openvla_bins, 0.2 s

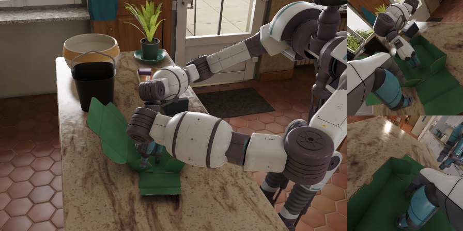R -66 151 1439, -3 84 54, 5 55 -84, 39, tips 24 17 154, 22 98 154, 9 55 93. L -107 147 1244, -14 82 55, 9 56 -82, 20, tips 22 -30 153, 23 -86 154, 9 -54 92. Base. Camera 938, 3 -84 -55

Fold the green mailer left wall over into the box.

128 128 128 128 128 128 51 128 128 128 127 129 128 128 128 128 124 123 135 123 131 135 48 128 127 128 128 129 128 128 128 129 128 128 128
